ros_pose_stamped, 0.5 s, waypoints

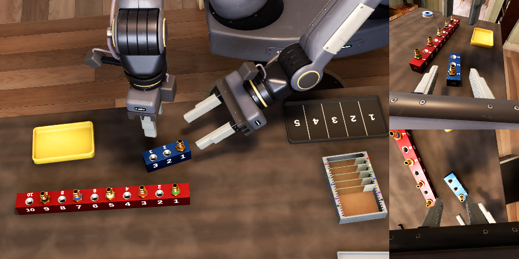R 446 -363 145, -1 0 -100, -97 25 1, 40. L 426 -285 73, 25 -88 -41, -96 -27 0, 56. Camera 1127 -317 1074, -57 2 -82, 9 100 -3
right_pose: {position: {x: 0.4463, y: -0.3626, z: 0.1448}, orientation: {x: 0.612, y: -0.791, z: -0.004, w: 0.001}}
right_gripper: {position: 0.0400}
left_pose: {position: {x: 0.4262, y: -0.2847, z: 0.0732}, orientation: {x: 0.669, y: -0.506, z: 0.433, w: 0.329}}
left_gripper: {position: 0.0556}

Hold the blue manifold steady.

right_pose: {position: {x: 0.4433, y: -0.3503, z: 0.1288}, orientation: {x: 0.612, y: -0.791, z: -0.004, w: 0.001}}
right_gripper: {position: 0.0360}
left_pose: {position: {x: 0.4303, y: -0.2951, z: 0.0482}, orientation: {x: 0.669, y: -0.506, z: 0.433, w: 0.329}}
